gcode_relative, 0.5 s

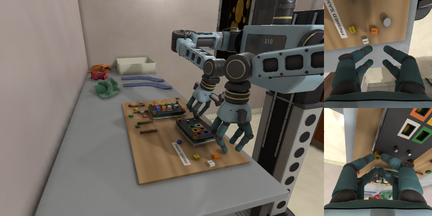R 350 -58 61, 14 -33 -93, 92 40 0, 10, tips 18 -14 131, 19 13 130, -19 6 130, -19 -5 130. L 382 236 92, 0 0 -100, -99 15 0, 23, tips 19 19 131, 19 -20 131, -19 -19 131, -19 19 131. Base. Camera 693 629 403, -25 -89 -39, -96 27 0

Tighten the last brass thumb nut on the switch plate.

T1 G91 G1 X-14.8 Y5.0 Z-0.8 A-0.1 B-0.2 C-58.4 S0.0
T2 G91 G1 X0.0 Y0.0 Z0.0 A0.0 B0.0 C0.0 S22.5
